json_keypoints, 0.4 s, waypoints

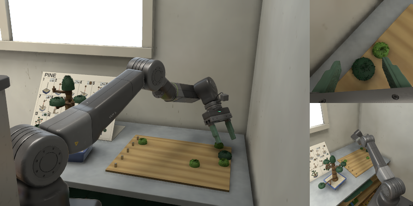R 563 -532 88, -50 -35 -79, -57 82 0, 68. Base. Camera -518 -308 555, 95 5 -29, 6 -100 2
{"arm": {"points": [623.7, -489.9, 183.2, 588.2, -568.0, 88.4, 538.0, -495.2, 88.4]}, "base": [0.0, 0.0, 0.000]}

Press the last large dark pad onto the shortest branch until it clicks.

{"arm": {"points": [619.2, -492.6, 123.3, 583.1, -570.4, 28.4, 533.4, -497.2, 28.5]}, "base": [-0.1, 0.0, 0.000]}
